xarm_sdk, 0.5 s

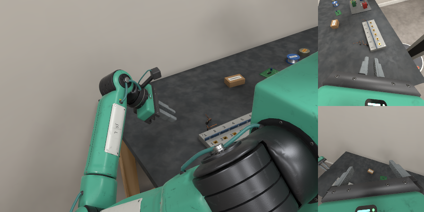R 441 -419 1337, 87 16 -47, 29 -93 21, 110. L 535 32 978, -23 -68 -70, -84 50 -20, 16. Camera -109 493 1601, 67 -44 -59, -58 -81 -6
right.set_servo_cartesian([440.9, -419.3, 1337.3, 156.3, -58.9, 37.9])
right.set_gripper_position(850)
left.set_servo_cartesian([534.7, 31.9, 978.5, -164.0, -43.4, -131.7])
left.set_gripper_position(126)

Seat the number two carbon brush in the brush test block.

right.set_servo_cartesian([440.9, -419.5, 1337.3, 156.2, -58.9, 38.0])
left.set_servo_cartesian([520.1, -38.1, 939.0, -173.6, -21.8, -155.2])
